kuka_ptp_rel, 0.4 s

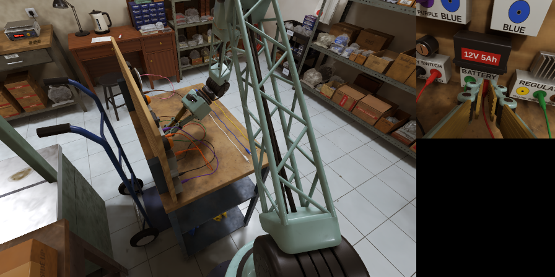R joints 18 55 105 58 69 20, 729 52 924, -7 86 -50, 100 9 0, 10. Torso joints 155. Camera 51 173 1585, 61 -31 -73, -46 -89 0

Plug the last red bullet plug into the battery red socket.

PTP_REL {A1 0.13, A2 -0.10, A3 0.02, A4 -0.06, A5 -0.01, A6 0.05}
GRIP(23.8)
